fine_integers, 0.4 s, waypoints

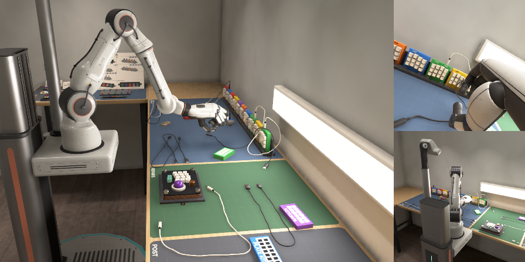R 669 220 77, 54 12 -83, 84 -13 53, 10, tips 24 44 154, 25 89 156, 9 62 105, -14 57 93, -31 55 85. Base. Camera 350 -1356 659, 12 93 -35, 99 -13 1
66872,22015,7669,20448,18512,7204,1012,2444,4428,15441,2471,8932,15631,904,6207,10544,-1417,5677,9350,-3057,5534,8467,0,0,0

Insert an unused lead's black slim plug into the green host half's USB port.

67151,24899,7863,16982,24487,5544,1024,2452,4438,15440,2457,8962,15697,896,6231,10581,-1424,5667,9352,-3033,5537,8514,0,17,0
